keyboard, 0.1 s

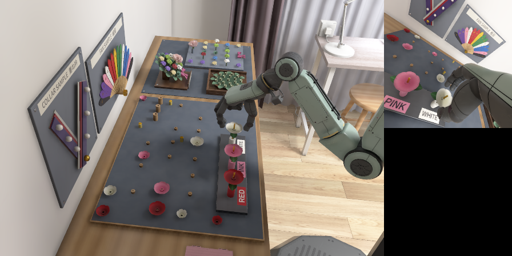R 166 689 879, -2 100 1, -96 -2 29, 59, tips 19 17 149, 31 94 150, 8 94 150, -13 51 74. Base. Camera 809, 2 63 78, 100 -4 0

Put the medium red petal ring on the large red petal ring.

> a9 r11 s10 q1 ring 0 0 2
